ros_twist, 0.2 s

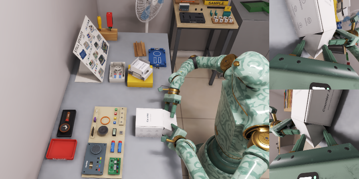R 437 -60 57, 20 79 -58, 43 -60 -67, 61. L 438 48 57, 22 -80 -56, -46 -59 66, 62. Base. Camera 619 699 1126, 1 -66 -75, -100 -3 1

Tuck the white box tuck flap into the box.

right_twist: {linear: {x: 0.007, y: 0.000, z: -0.001}, angular: {x: 0.00, y: -0.07, z: 0.00}}
right_gripper: {position: 0.061}
left_twist: {linear: {x: 0.009, y: 0.001, z: -0.003}, angular: {x: 0.00, y: -0.06, z: 0.00}}
left_gripper: {position: 0.062}
cmd_vel: {linear: {x: 0.000, y: 0.000}, angular: {z: 0.00}}
